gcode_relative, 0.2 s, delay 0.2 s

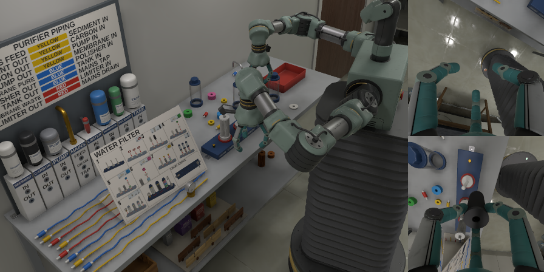R 506 -71 1048, -1 -1 -100, -82 58 0, 36, tips 0 -26 146, 23 13 146, -22 12 145. L 346 434 1121, 1 0 -100, 64 -77 1, 69, tips 0 43 147, 37 -21 147, -37 -21 147. Base. Camera -85 1486 2017, 40 -69 -60, -89 -45 -6

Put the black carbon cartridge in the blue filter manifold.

T1 G91 G1 X18.3 Y20.5 Z0.0 A0.0 B0.0 C0.0 S21.4
T2 G91 G1 X0.0 Y0.0 Z0.0 A0.0 B0.0 C0.0 S69.9
